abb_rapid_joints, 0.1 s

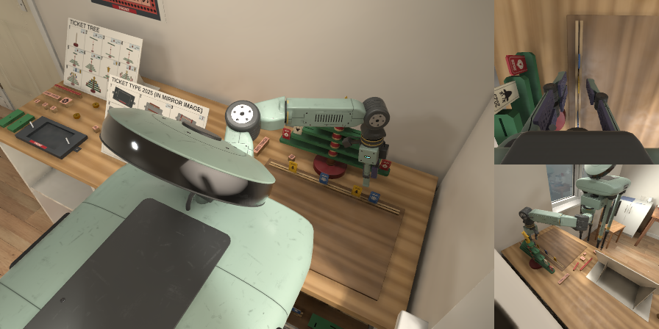R joints -30 110 87 94 66 83 -155, 721 -213 115, 0 -17 -99, -100 -1 0, 34. Torso joints 577. Base. Camera -133 -242 986, 60 33 -73, 48 -88 0
MoveAbsJ [-29.9,109.7,87.3,93.7,65.9,82.7,-154.6], vmax, fine, tool0;
g_MoveTo 34.1;
Set_torso [576.6];
Set_base [0.0,0.0,0.0];

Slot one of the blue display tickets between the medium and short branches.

MoveAbsJ [-25.8,108.9,88.5,93.0,67.1,81.1,-157.3], vmax, fine, tool0;
Set_base [-0.1,0.1,0.0];
